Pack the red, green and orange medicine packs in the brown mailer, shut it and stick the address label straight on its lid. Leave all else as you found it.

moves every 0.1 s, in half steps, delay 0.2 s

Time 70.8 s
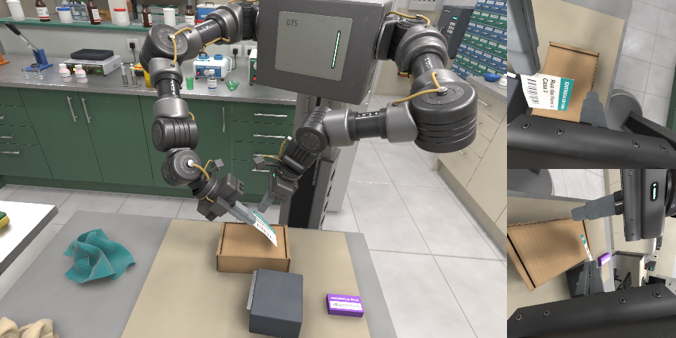C533 R504626388574567499567426503000e444542446 L509636410458591499502502600000e586549378

hold
R494514508500496500500
R486530515500492500500
R482538513502492501500
R480538508 L501500498
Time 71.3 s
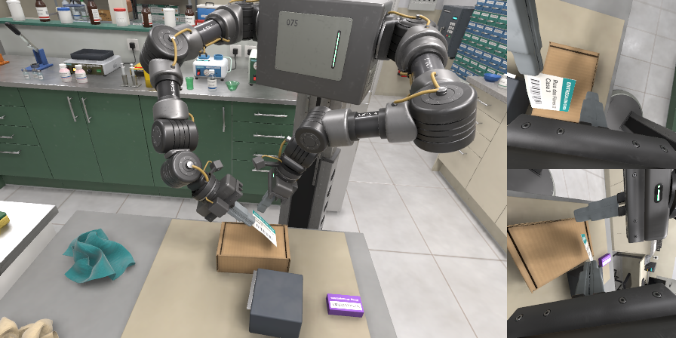C533 R503629389574567501567426505000e444544446 L509636410458591499502502600000e586549378

R481536502500498500500 L502502492
R480536499 L504504482500498500500
R484534496 L505510467
R488532496 L506516456
R493530496 L506526456
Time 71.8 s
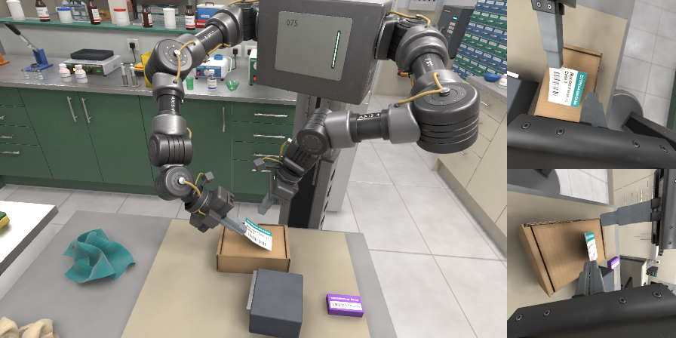C533 R498639390574567503567426506000e447552447 L510637406458591499501502600000e588549377

R495528497 L505532462
R496516498 L503536475
R498506499500500500500 L502534487
L500532496
L501530498e496516504
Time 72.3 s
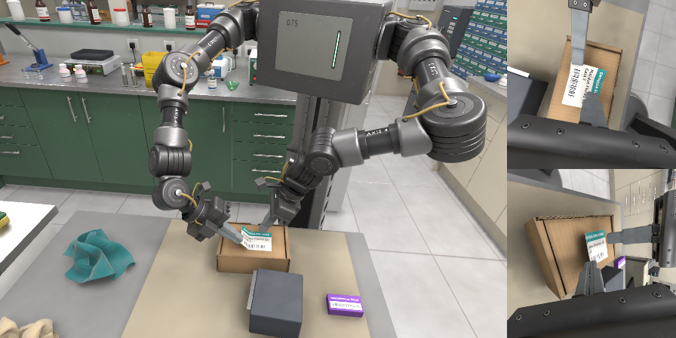C533 R496644389574567504567426506000e450557447 L511645398458591499501502600000e592554378

L500518500
L500506500
hold
hold
R502498501500500500513
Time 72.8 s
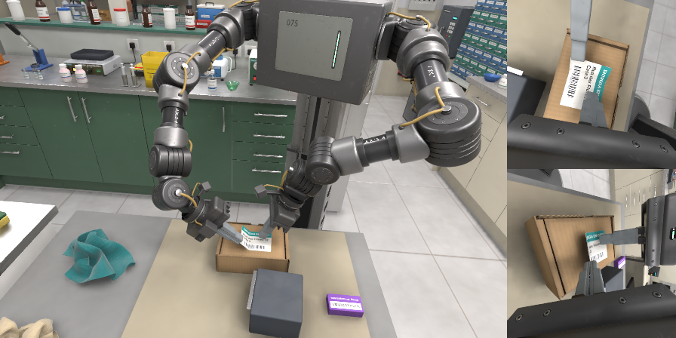C533 R497644389574567504567426507000e450557446 L511648398457590499501502600000e592556378

R504496502
R504494502
R502492501
R488484501
R472474497
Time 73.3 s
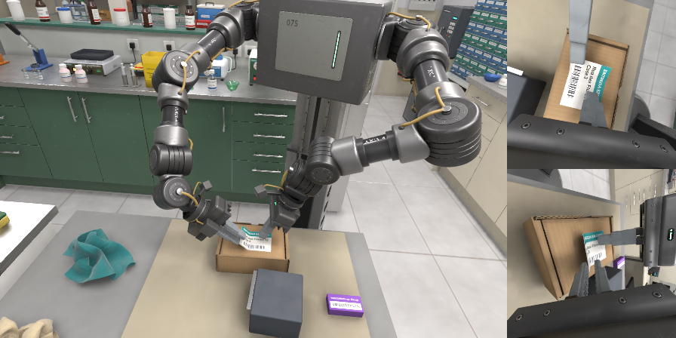C533 R497643390574567504567426507013e449556446 L511648398457590499501502600000e592556378

R459468498
R451466500 L500504500
R432468507 L500494500
R412470512 L499484497
R400470517 L497484479
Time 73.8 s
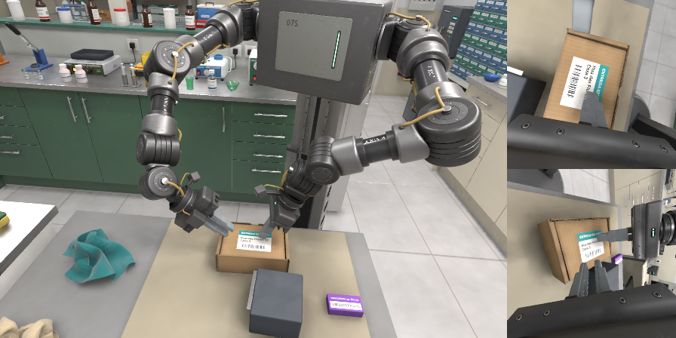C533 R486635390574567503567426507013e443550449 L511648398458591499501502600000e592556378

R401470520 L499496462
R413472517 L502512470
R436480513 L502520487
R463490506 L501514498
R486496502
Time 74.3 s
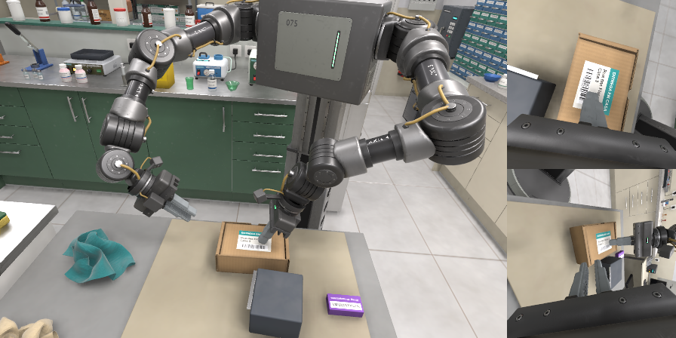C533 R462628394574567503567426506013e433546454 L511648392458591499501502600000e593556378

L500498500
L496488500
L471488499
L450494502e449494508
L458508504
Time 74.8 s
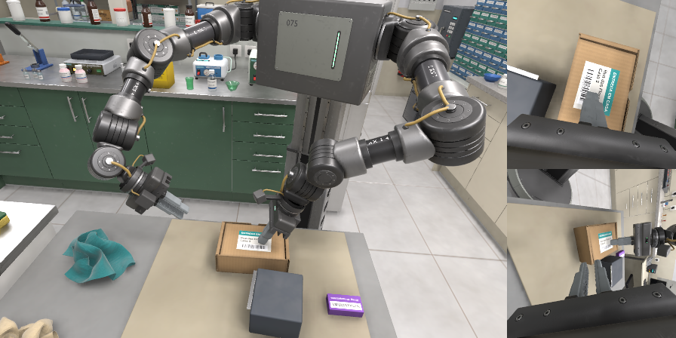C533 R461628394574567504567426506013e433546454 L508647391458591499501502600000e591555378

L481516502
L500516500
R503500499 L504506497
L503498499
L504490502
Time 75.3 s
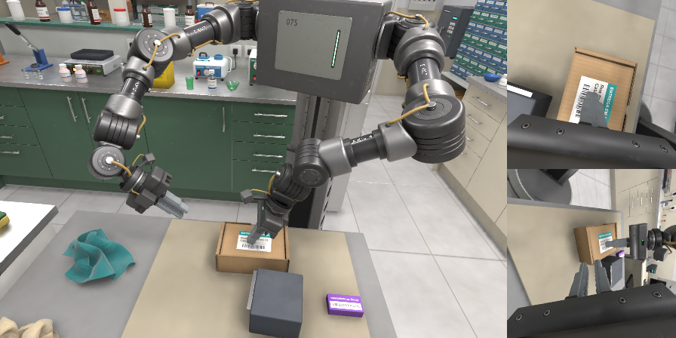C533 R461628395574567504567426507013e433546454 L503648392457590499501502600000e586556379

L500488522
L500494540
L501508534
L500516513
L500514500
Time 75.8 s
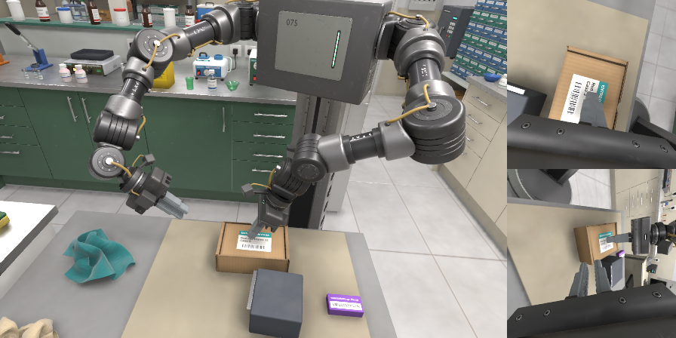C533 R461628395574567504567426507013e433545454 L503647398458591499501502600000e585556379

hold
L501496498
L496488500
L470488501
L448496501e447492512
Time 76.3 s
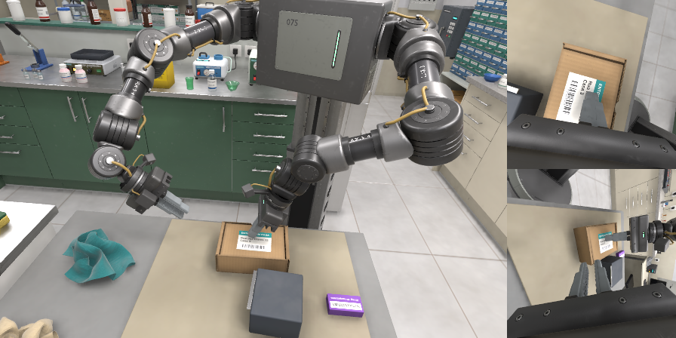C533 R461628394574567504567426506013e433546454 L503648398458591499501502600000e585556380

L460508500e459498511
L482516500e483508507
L500514500e498512504
hold
L503498499
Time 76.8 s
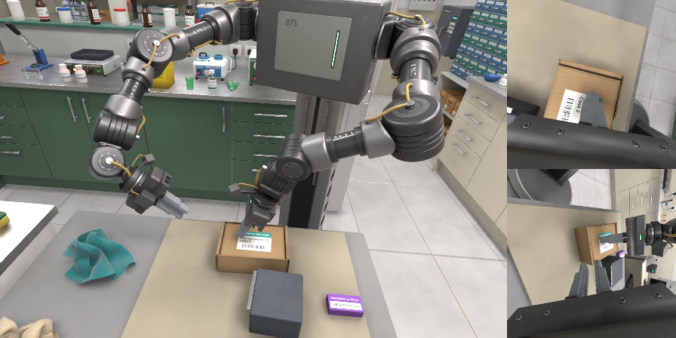C533 R461628395574567504567426507013e433545454 L495648398458591499501502600000e578557382

L502488496
L500486478
L500494460
L502508470
L502516487
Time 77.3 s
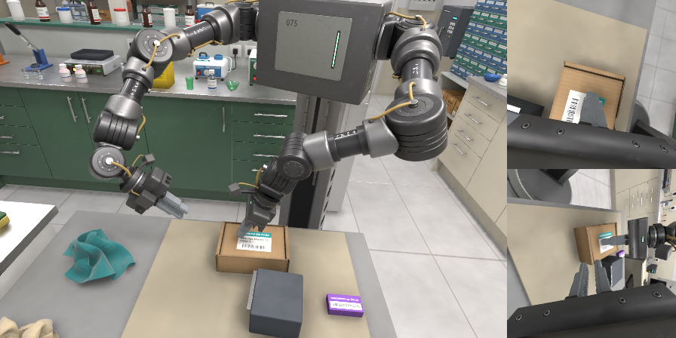C533 R461628395574567504567426507013e433546454 L495647392458591499501502600000e579555381

L501514498
hold
hold
L500508500
hold
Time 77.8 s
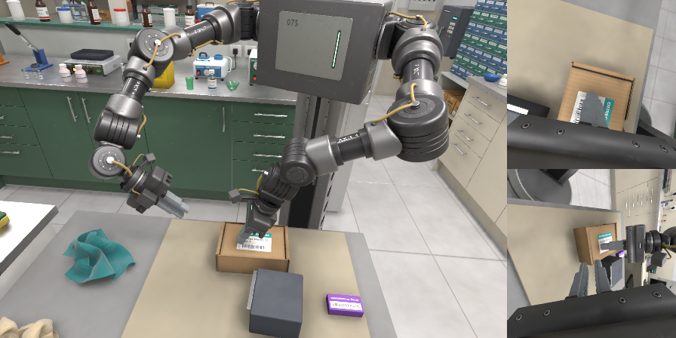C533 R461628395574567504567426507013e433546454 L496648392458591499501502600000e579556381

hold
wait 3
R496500498
hold
hold
hold
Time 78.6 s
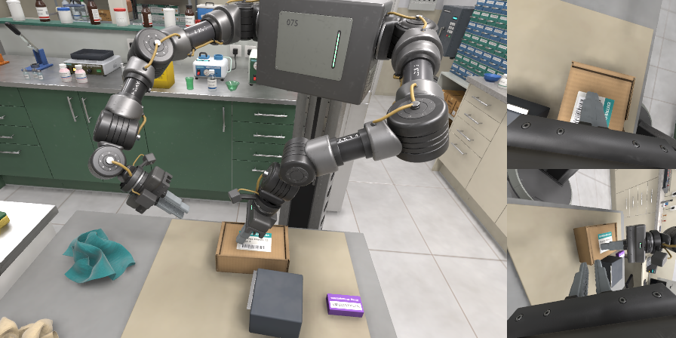C533 R461628395574567504567426507013e433546454 L496648392457590499501502600000e579556381

R499502497500500500540 L506478501500500500540
R499502497500500500540 L520452501500500500540
R500500500500500500540 L553446502500500500540e549454477
R502498501500500500540 L592464508501500498540
R504498502500500500540 L613472511500500500540
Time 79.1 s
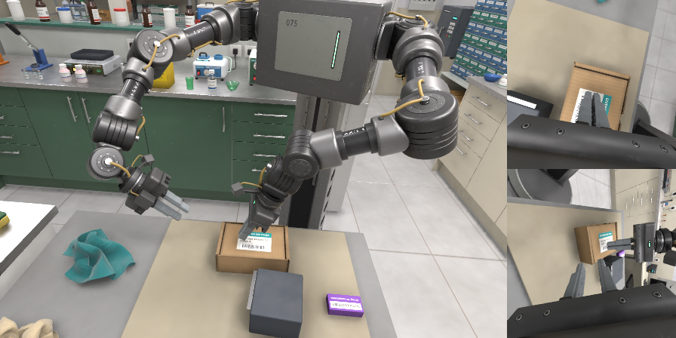C533 R460628394574567504567426506046e433546454 L503640392458591499501502600025e584551378

R504500500500500500527 L615476510500500500540
R500500500 L614476509500500500534
L612476508e609478500
R497500501 L609476509e611474506
L607476508e609474514
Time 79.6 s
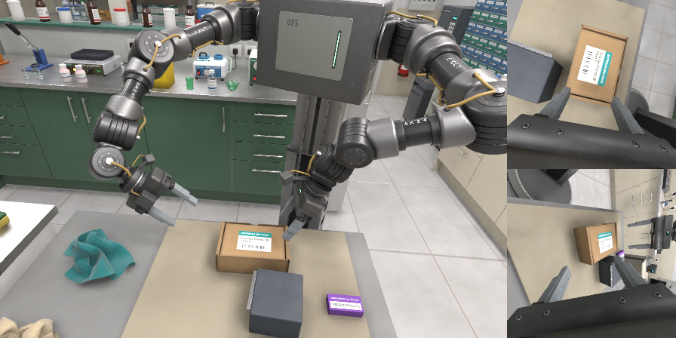C533 R461628394574567504567426506080e433546454 L531634394458591498501503600080e613545375

L596480509e599484520
L577484507e581488520
L543492503
L513498500
hold
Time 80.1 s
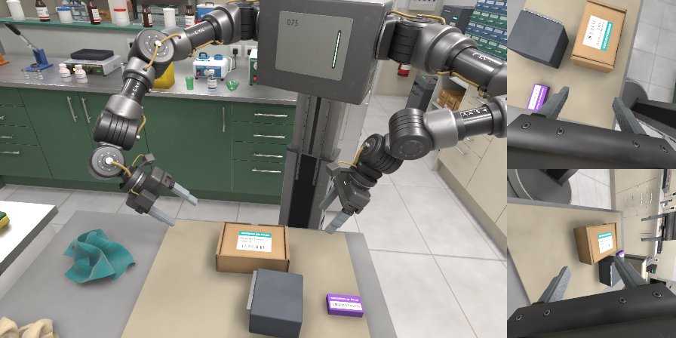C533 R461628394574567504567426507080e433546454 L553629396457590498501502600080e636541379

hold
hold
L502500501
R504498502
R504498502 L502500501
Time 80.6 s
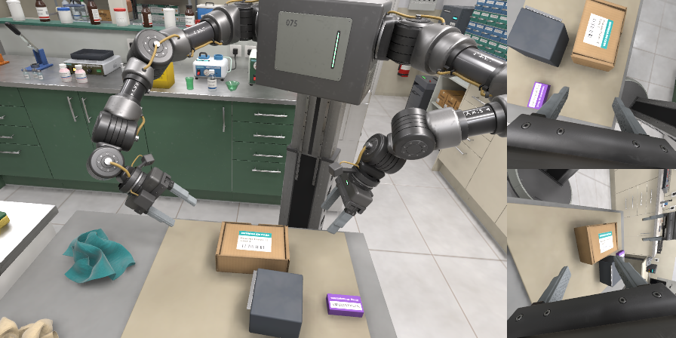C533 R460628394574567504567426506080e433546454 L552629396458591498501502600080e636541379

hold
L500500500
hold
hold
hold
hold
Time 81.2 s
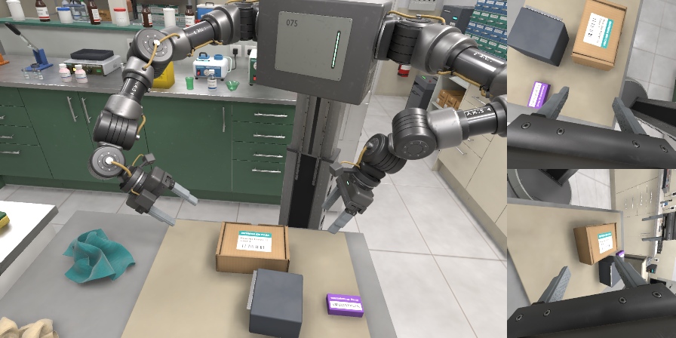C533 R461628395574567504567426506080e433545454 L552629396458591498501502600080e636541379

hold
hold
hold
hold
hold
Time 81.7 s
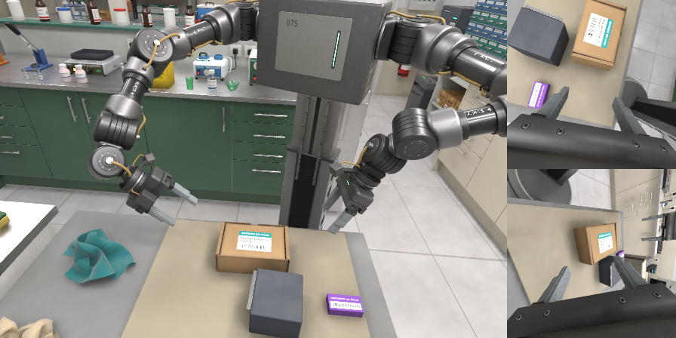C533 R461628395574567504567426507080e433545454 L552629396458591498501502600080e636541379

hold
hold
hold
hold
hold
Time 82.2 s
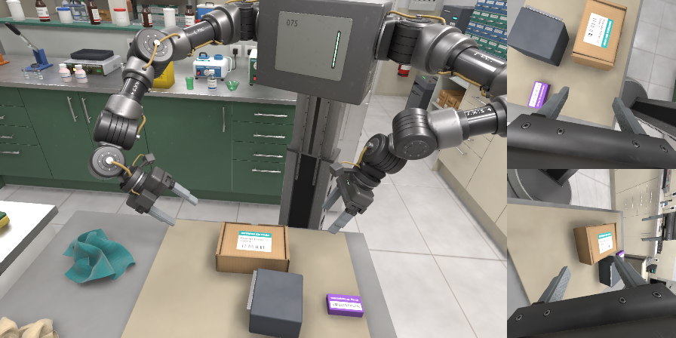C533 R461628395574567504567426506080e433545454 L552629396458591498501502600080e636541379

done
